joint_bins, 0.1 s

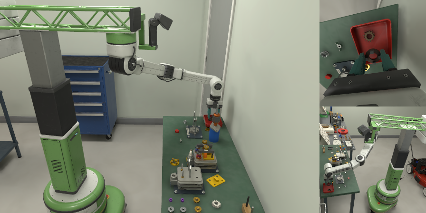R joints -67 69 90 54 -73 -78 93, 819 339 64, 0 0 -100, 99 14 0, 45. Torso joints 557. Base. Camera 694 -1088 807, -15 89 -44, 99 17 0

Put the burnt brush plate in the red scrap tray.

129 126 128 124 129 131 130 94 128 128 128 128
